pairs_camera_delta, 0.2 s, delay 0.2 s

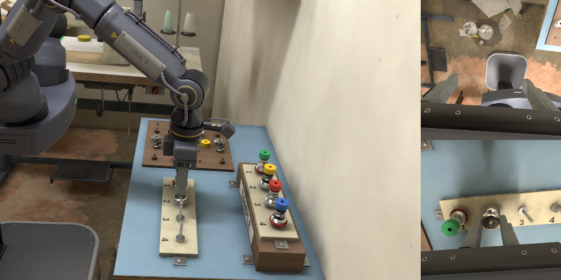R -64 97 979, -11 88 46, 6 46 -88, 29. L -235 -403 1440, -11 88 46, 9 47 -88, 110. Base. Camera 1451, 11 -88 -46

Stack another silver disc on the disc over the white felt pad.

R: position x=-1 y=+10 z=+5 grip=-8 | L: position x=+0 y=+0 z=+0
